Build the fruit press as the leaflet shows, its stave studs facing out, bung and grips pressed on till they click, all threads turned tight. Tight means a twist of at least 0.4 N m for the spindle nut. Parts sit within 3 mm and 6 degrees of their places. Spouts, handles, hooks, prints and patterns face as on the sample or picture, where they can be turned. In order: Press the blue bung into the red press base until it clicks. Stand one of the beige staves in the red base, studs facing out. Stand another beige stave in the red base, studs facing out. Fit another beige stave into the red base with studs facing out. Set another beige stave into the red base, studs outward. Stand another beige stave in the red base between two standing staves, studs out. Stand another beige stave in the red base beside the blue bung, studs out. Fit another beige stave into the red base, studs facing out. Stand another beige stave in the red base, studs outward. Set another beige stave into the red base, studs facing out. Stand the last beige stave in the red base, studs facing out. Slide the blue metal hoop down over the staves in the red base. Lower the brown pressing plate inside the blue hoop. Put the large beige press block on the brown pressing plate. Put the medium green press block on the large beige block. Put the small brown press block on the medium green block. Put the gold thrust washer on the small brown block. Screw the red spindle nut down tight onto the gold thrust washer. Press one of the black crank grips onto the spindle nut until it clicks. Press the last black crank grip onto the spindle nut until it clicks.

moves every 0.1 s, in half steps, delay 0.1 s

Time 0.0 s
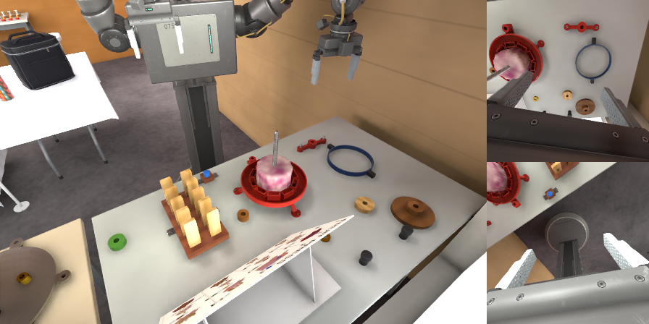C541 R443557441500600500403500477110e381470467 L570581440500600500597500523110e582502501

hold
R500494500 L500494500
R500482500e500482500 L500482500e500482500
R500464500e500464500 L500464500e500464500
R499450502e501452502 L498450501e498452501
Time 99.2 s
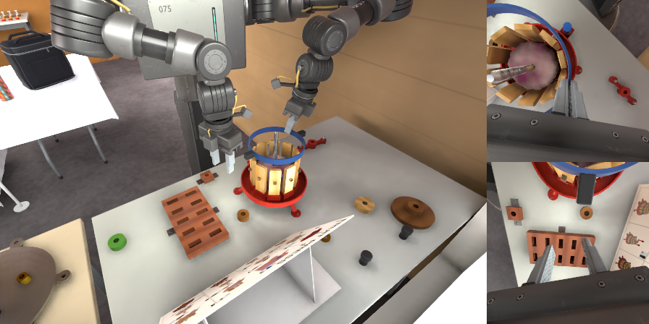C541 R488618386499600501570501428044e432525382 L536615423478597511553502585002e600527446

R518510503499524498500
hold
hold
hold
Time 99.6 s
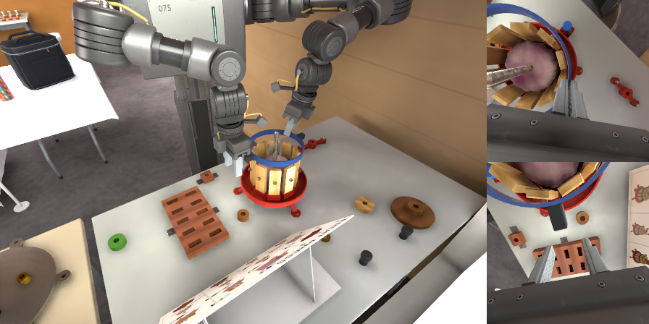C541 R493621387500600500551500414044e436529384 L536617424478597510553503585002e600528446

hold
R513504509 L498510501502500499500
R528508517 L498522501506502498500
R542512526 L500526500
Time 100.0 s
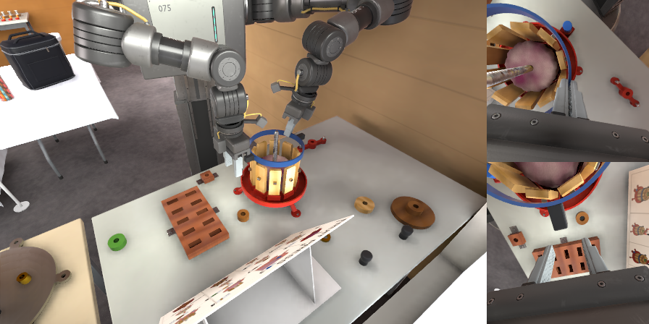C541 R493621387500600500552500414044e437529384 L536617424478597510553503585002e600528446

R550514530 L501522498502500499500
R547512529 L500514500
R537508523
R520504513
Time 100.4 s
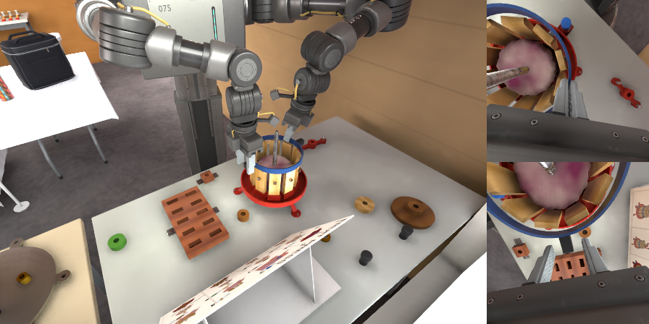C541 R502624393500600500552500414044e446532389 L536622423479597514553499584002e598531443

hold
hold
R498500501500500500460
R500500500500500500460
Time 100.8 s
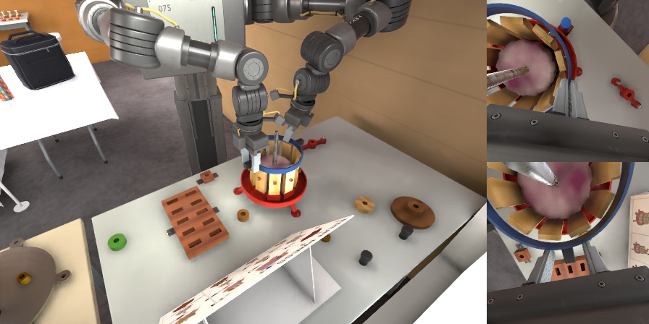C541 R505625394500600500552500414044e449533390 L536622423479597514553499584002e598531443

R500500500500500500461
hold
hold
hold
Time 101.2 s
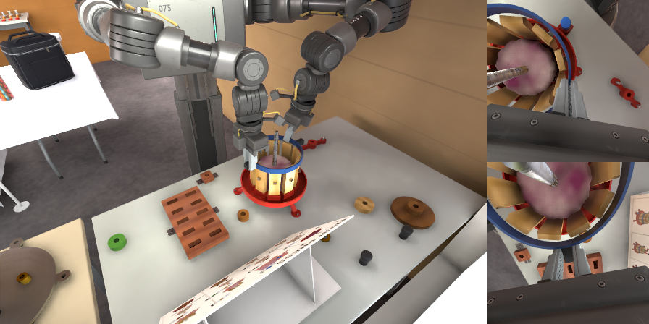C541 R505625394500600500552500414015e449533390 L536622424479597514553499585002e598531443

hold
hold
L500498500500500500516
hold
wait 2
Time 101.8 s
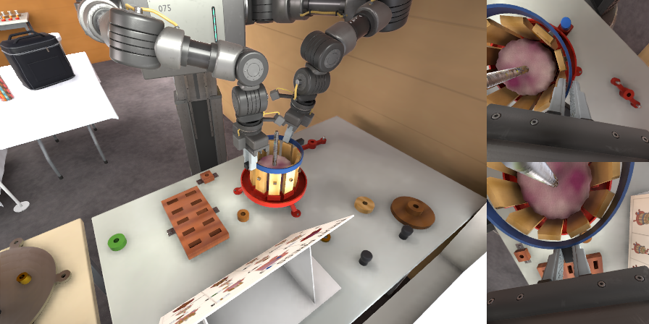C541 R505625394500600500552500414015e449533391 L536622423480597514553499585016e598531443

R500504500 L498494501
R500514500 L498482501
R498524501 L500472500
R498530501 L501470502
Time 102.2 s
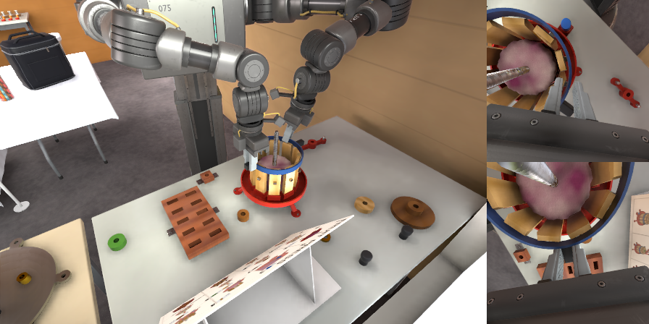C541 R505626394500600500552500414015e449534391 L536621423479597514553499585018e598530443

R500530500 L501476502
R500528500
R500522500
R500512500
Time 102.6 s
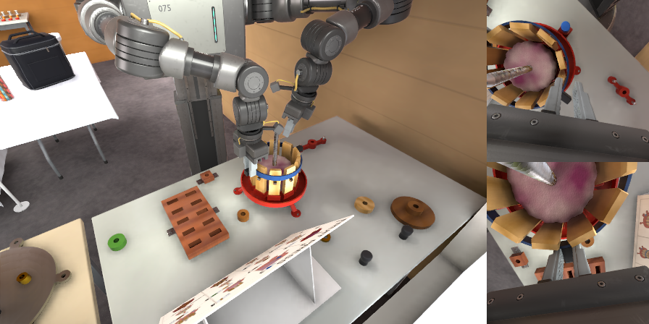C541 R505632394500600500552500414015e450538391 L536616424479597514553499585018e599527444

R500506500500500500517 L498500501
hold
R499504502500500500500
hold
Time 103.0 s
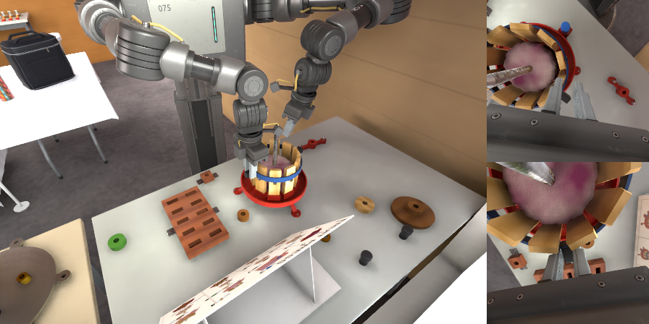C541 R505633394500600500552500414018e450539391 L536616424480597514553499585018e599527444

hold
hold
hold
hold
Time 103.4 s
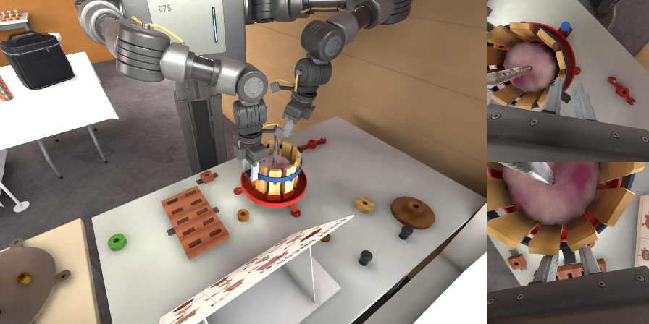C541 R505634394500600500552500414032e450540391 L536616424479597514553499585018e599527444

hold
R500480500 L512500492500492500540
R500458500500500500538 L527502486501480502540
R500434500 L555512473501460504540
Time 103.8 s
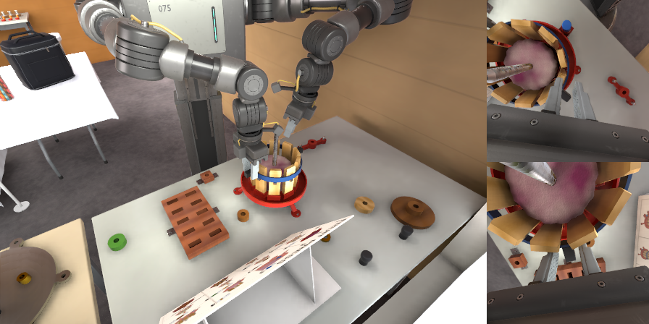C541 R505632394500600500552500414032e449539391 L537616422479597513550499586021e599527445

R495424497500498500500e488438495 L577524462501442504540
R468440488499488504500e476432490 L599534452501426504500
R436470478496478507500e462440483 L607538446500420506500
R399502465492466510500 L610540441500418506500
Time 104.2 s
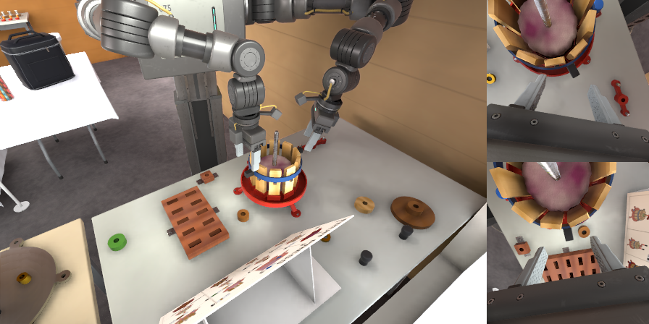C541 R501619393498600499556500417070e447528390 L554621414472596503510499600068e606532456

R378522457491458511500 L608540441497420505500
R366534452491454511500 L610542441497418505500
R366540450489454511500 L612544440495418505500e511524526
R371546452488454509500 L614544440495418504500
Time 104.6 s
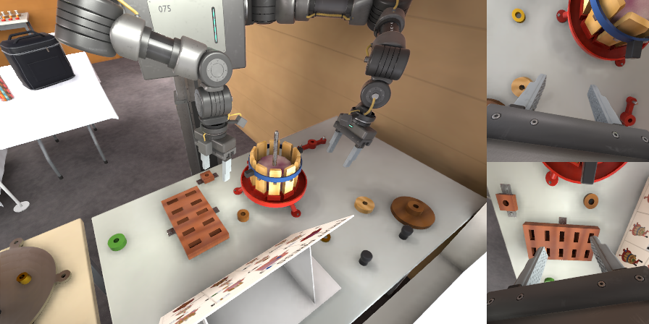C541 R477624384493599491578499437070e432523383 L576630403470595486455499589068e611538466

R373548452486454510500 L617544441495418504500
R373550454486456508500 L617542441494418502500
R373552452485456506500e387540475 L618542441492416502500
R377552453486456504500e366562479 L615542442492418500500
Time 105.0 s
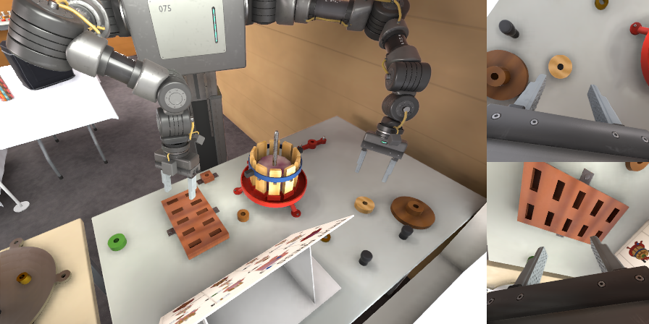C541 R454632375492598480592500461070e414526376 L597638392479593471417499556068e611544468

R377552453485456504500e346574490 L615544444492418500500
R379554452484456502500e334570506 L608540448494424500500
R382554454484456502500e323574528 L595536453493432498500
R385552457485458500500 L569526464495450497500
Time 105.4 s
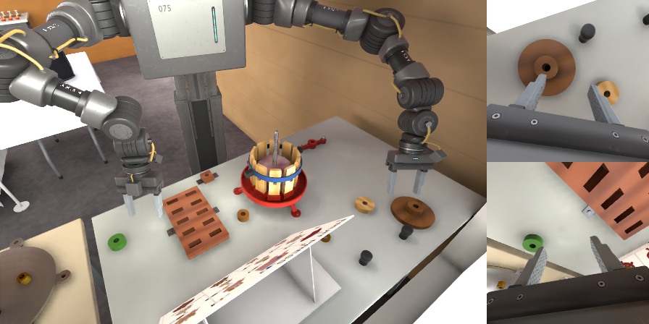C541 R426645364499594467600500495070e384539374 L623647380500592460400499497068e608552462

R391550459485460500500e327558564 L544516478495468497500
R416536467487468497500e370542563 L520506488498484499500
R445524480491478498500
R478508489
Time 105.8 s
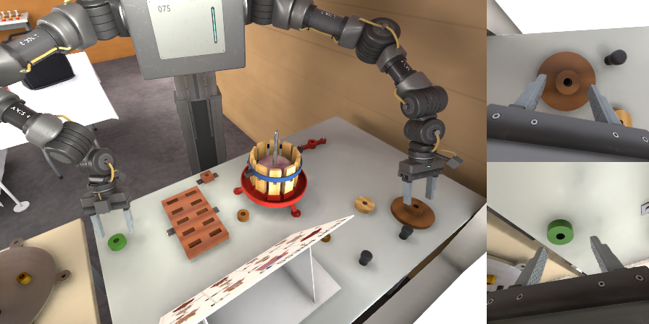C541 R406654357508591460598500520070e352551385 L632650377510591459403500477068e604557456

R495502495
hold
hold
hold
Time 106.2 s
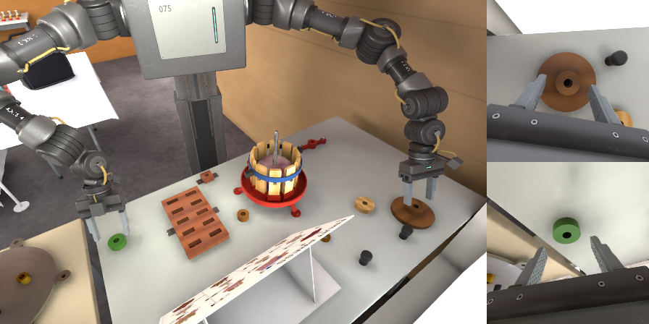C541 R405654356509591459597500523070e347551388 L632651377509591459403500477068e604557456

hold
L499518498
L499536496
L497544497
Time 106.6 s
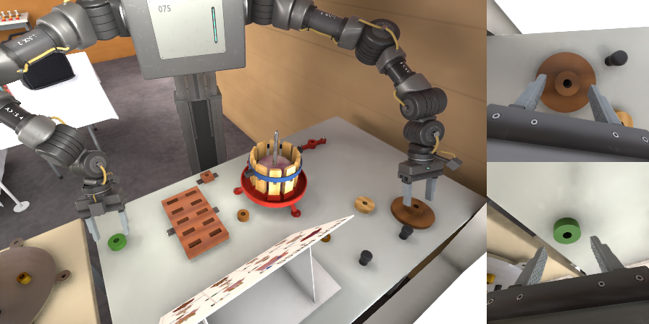C541 R405654356510591459597500523070e347551388 L631653376509591459403500477068e603558455

L499538498500500500460
L500524500500500500460
L498512501499500498460
L501504502499500498460
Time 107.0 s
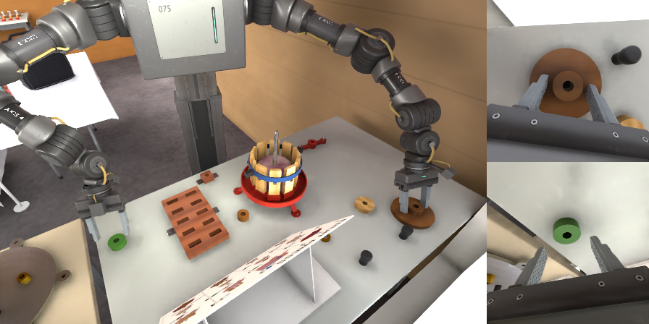C541 R405654356510591459597500523070e347551388 L631659376509591459403500477055e600563452

L501500502500500500460
L501500502500500500490
L499500498500500500490
L500500500500500500490
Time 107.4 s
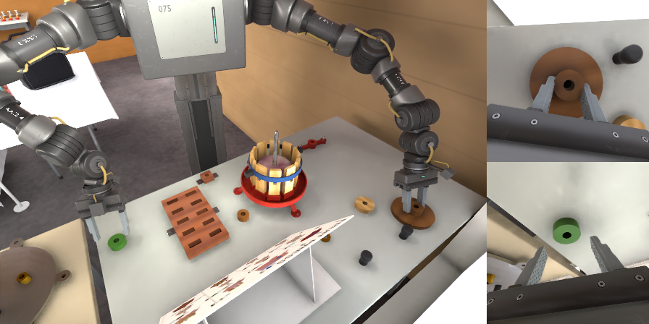C541 R405654356510591459597500523070e347551388 L631660376510591459403500477040e600564452

L500500500500500500490
hold
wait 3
L498480501
L494456502500502500500
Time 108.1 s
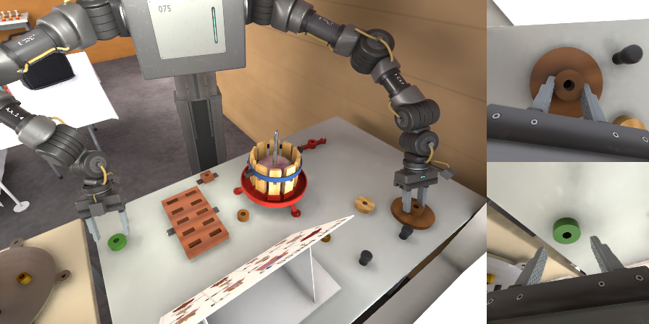C541 R405654356510591459597500523070e347551388 L631660376509591459403500477040e600564452

L478420504500510500500
L456398512500518500500
L431388519500530500500
L411394524501538502500
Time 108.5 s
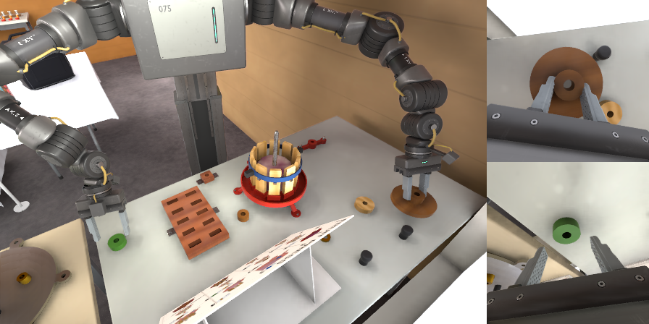C541 R405654356510591459597500523070e347551388 L625643377507591458401500485040e606554459

L397400526501544502500
L390408528501546502500
L384414530500548500500
L378420531501550502500
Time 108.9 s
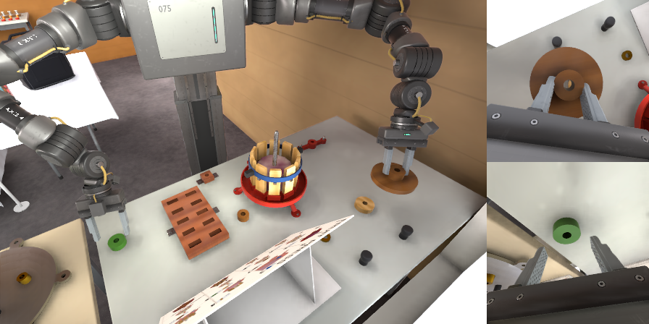C541 R405654356510591459597500523070e347551388 L605624383494591458401500515040e612542470

L375424534501552502500e506462513
L375430534501554502500e501464502
L373432535501554502500e495466491
L371436537501554502500
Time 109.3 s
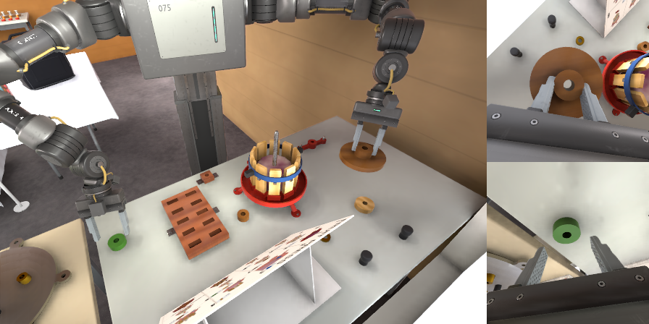C541 R405654356510591459597500523070e347551388 L580609390479591463413500550040e613535473

R500500500 L369440538501556502500
L367444538502558499500
L366448539502558499500
L364454540501558502500
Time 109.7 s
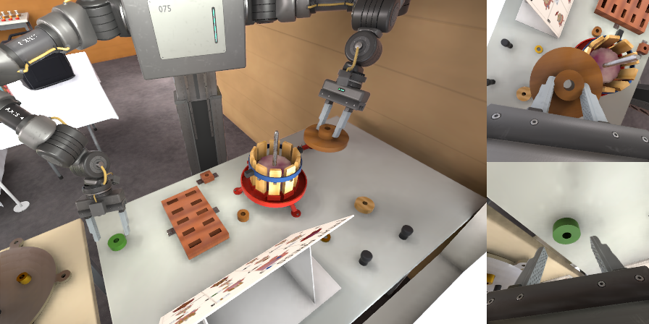C541 R405654356510591459597500523070e347552388 L554597397467591473438501578040e611530468

L367466538501556502500e467472432
L380480537501552502500e463474431
L410500529501538502500
L447514517501522502500
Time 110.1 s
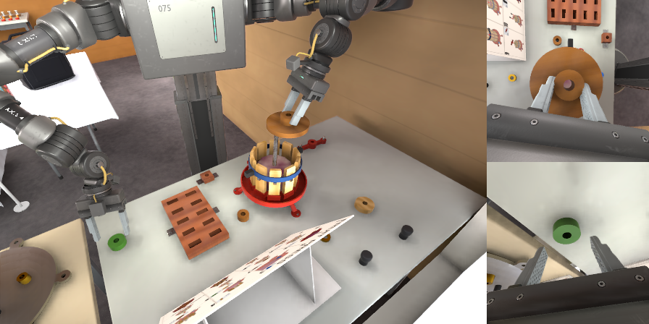C541 R405654356510591459597500523070e347551388 L529592405460591487471501596040e605524455

L477514506501510502500
hold
hold
hold
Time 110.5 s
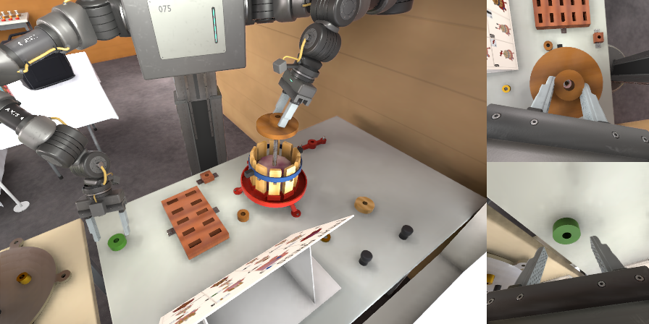C541 R405654356510591459597500523070e347551388 L525594406458590490477500597040e602525450

hold
hold
L500510500
L501520502
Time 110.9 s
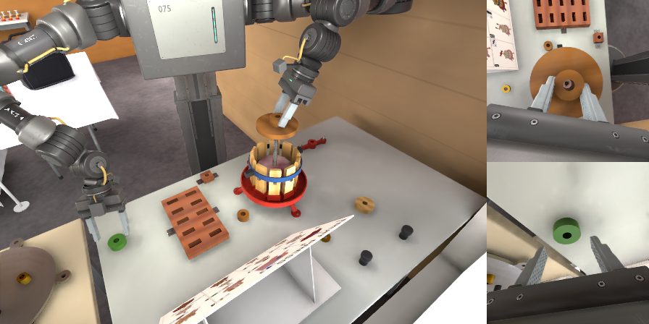C541 R405654356510591459597500523070e347551388 L525594406458590490477500597040e602525450

L501528502
L500532500
L500550500
L500568500
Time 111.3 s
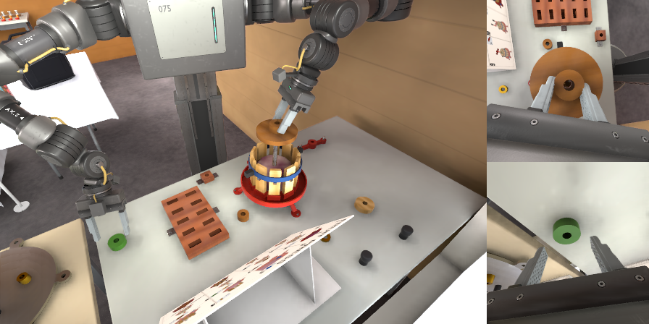C541 R405654356510591459597500523070e347552388 L525600406458590490477500597040e602528450

L501582502
L502584501
L501586502e493544489
L500582500e491542490
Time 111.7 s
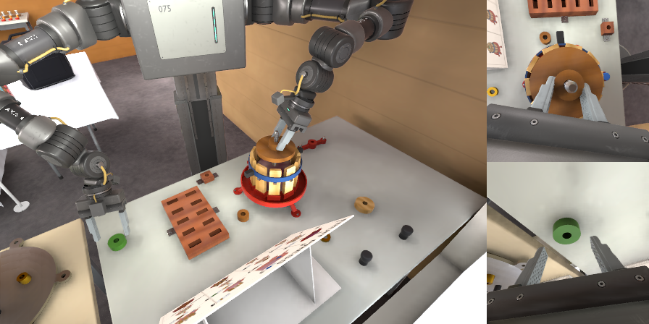C541 R405654356510591459597500523070e347551388 L525617406458590490477500597040e602538448

L500566500e492540494
L500546500
L501524502
L501510502500500500518
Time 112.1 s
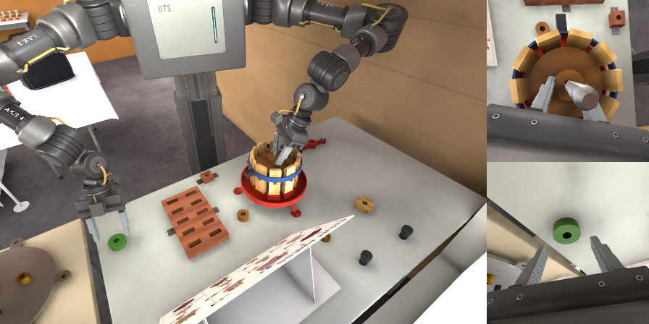C541 R405654356510591459597500523070e347551388 L525629406458590490477500597040e601546447

hold
hold
hold
hold
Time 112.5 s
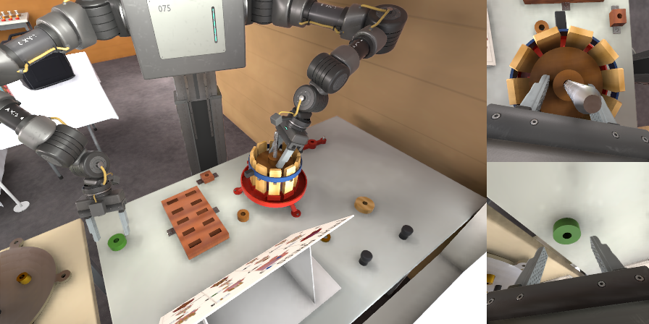C541 R405654356510591459597500523070e347551388 L525630406458590490477500597058e601547447

hold
L500482500
L502460499500500500522
L507434496500498500500
L519422495500496500500
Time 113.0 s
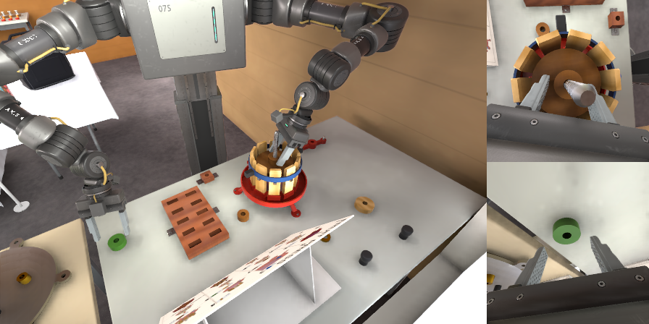C541 R405654356510591459597500523070e347551388 L525626406458590490477500597058e601545448

L552438484499490502500
L586472474498482507500
L613508465498476509500
L622534462498474509500
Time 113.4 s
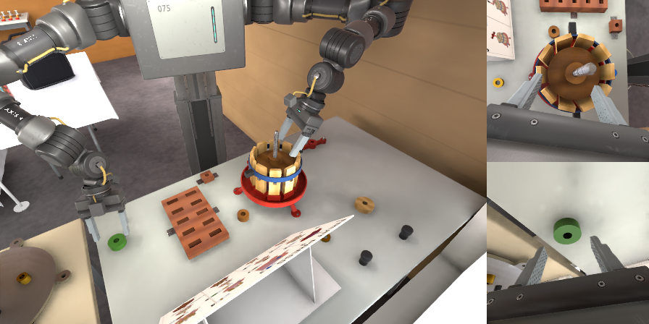C541 R404655356510591459597500523070e347551388 L534615403457589486470500595080e606538456

L624550462498474507500e520520550
L620558463495476505500e514518536
L615564464495476505500
L613570465495476505500
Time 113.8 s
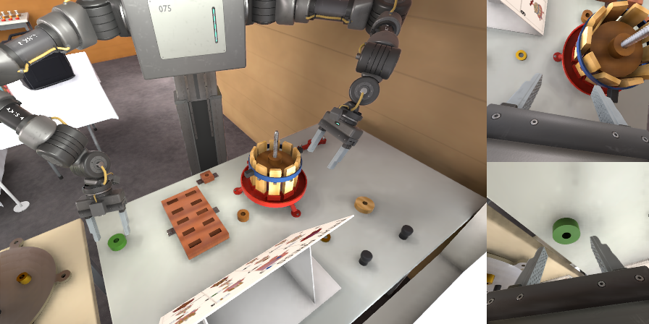C541 R405654356510591459597500523070e347551388 L559623395456587477454499589080e611542466

L613576465495476505500
L609580466495476505500
L599584467495478505500
L585584470495480504500
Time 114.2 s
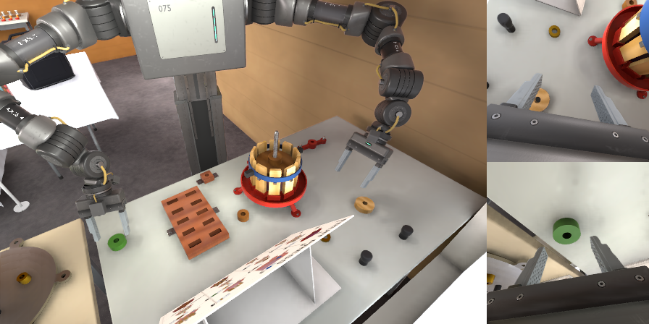C541 R405654356510591459597500523070e347551388 L582638388456584468440499580080e610550467

L561570479496486501500
L532550489496492501500
L511526495
hold
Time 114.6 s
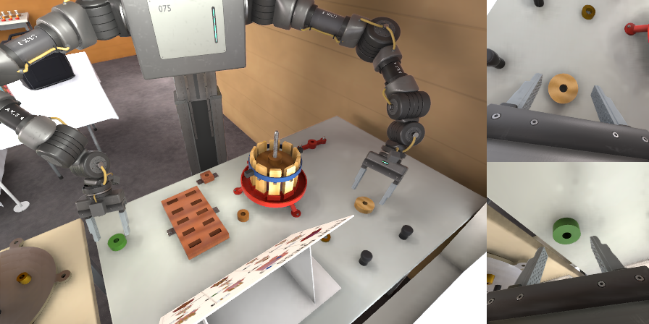C541 R405654356510591459597500523070e347551388 L595651384458582462432499574080e606559462

L498500499
hold
hold
hold
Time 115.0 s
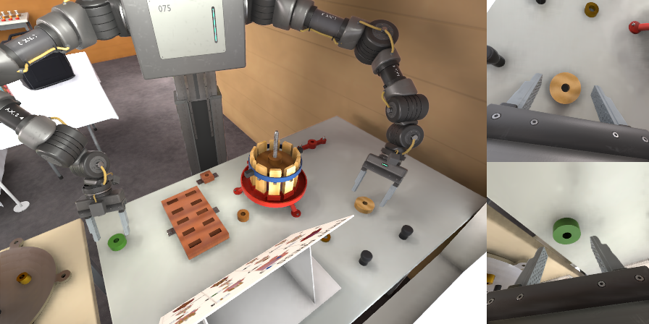C541 R405654356510591459597500523070e347551388 L596654384458582460432500573080e606560462

L500518500
L499536498
L498544499
L499538498500500500460
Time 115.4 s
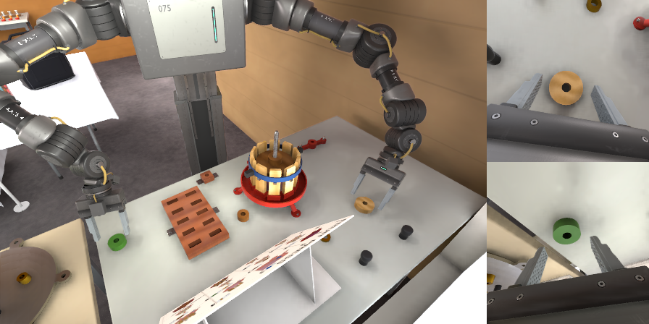C541 R405654356510591459597500523070e347551388 L596658384458582460432500573080e605562460

L500526500500500500460
L500512500500500500460
L500502500499500498460
L500500500499500498490
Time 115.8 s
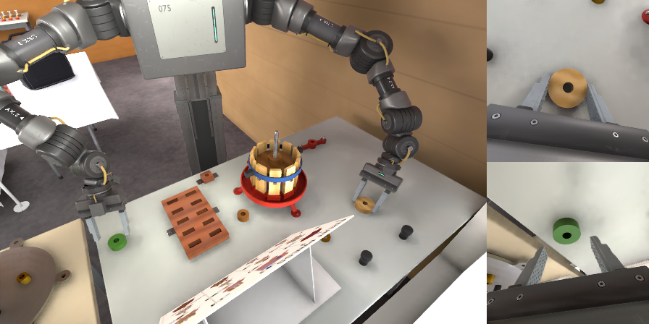C541 R405654356510591459597500523070e347551388 L596663383458582461432500573056e602566458

L500500500500500500490
L500500500500500500490
hold
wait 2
L500482500
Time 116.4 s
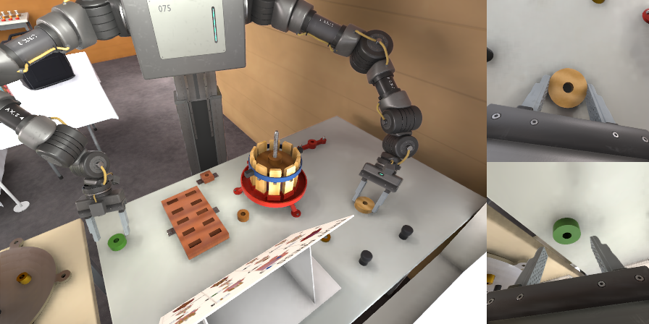C541 R405654356510591459597500523070e347551388 L596663383458582461432500573055e602566458

L496456501
L483420505500504500500
L466392511500510500500
L443380518501518502500
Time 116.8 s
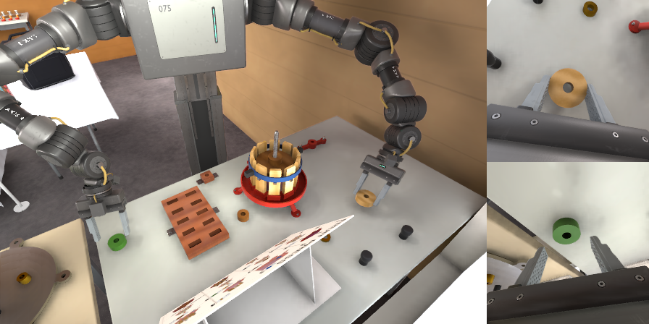C541 R405654356509591459597500523070e347551388 L594652384458582461433501574055e606560462

L425380523501524502500
L412390528502528501500
L405396530502530501500
L397402532501532502500
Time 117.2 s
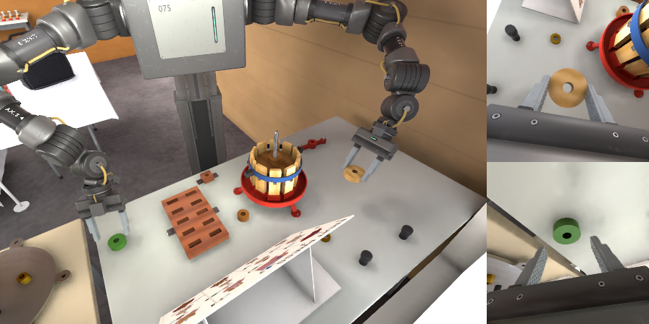C541 R405654356510591459597500523070e347551388 L579628389452582469446500584055e611547469

L391408534500534500500
L387414535500536500500e497458482
L381416535501538502500e492458471
L377422536501540502500
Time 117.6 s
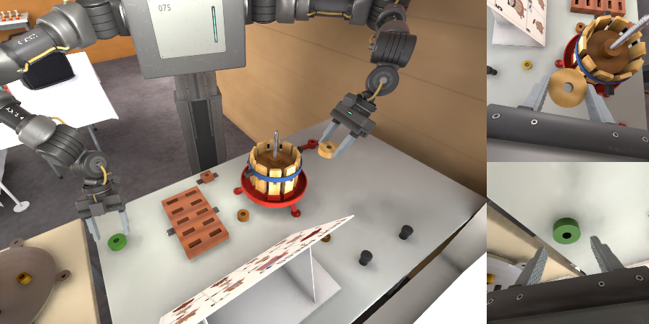C541 R405654356510591459597500523070e347551388 L560612395447582478463501593055e612539469

L378432540502538501500
L378440538502538501500
L386456538502536501500
L416482527501528502500
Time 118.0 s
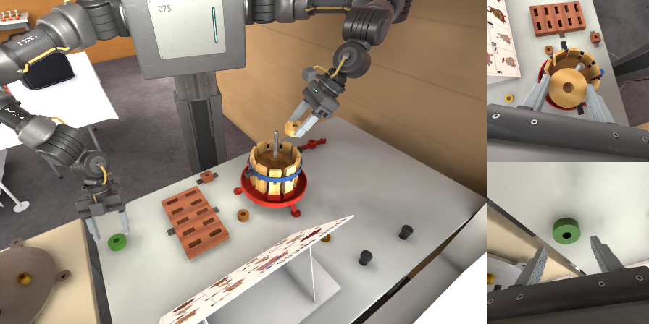C541 R405654356510591459597500523070e347551388 L533597403443582495492500600055e608532460

L448502516501516502500
L477508506501508502500
hold
hold
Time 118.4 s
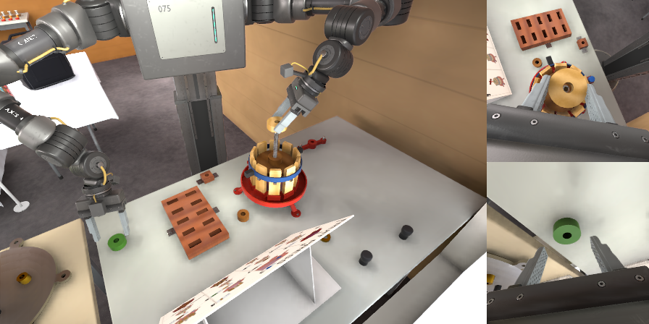C541 R405654356510591459597500523070e347551388 L523597406442582502503500600055e604531452

hold
hold
L500510500
L501522502
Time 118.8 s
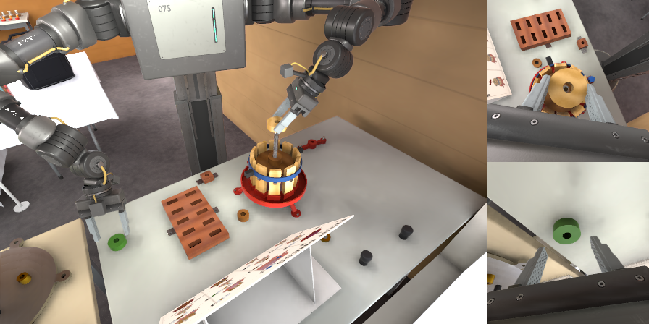C541 R405654356510591459597500523070e347551388 L523597406442581502503500600055e604532452

L501530502
L502532501
L500550500e496522495
L500568500e496532493
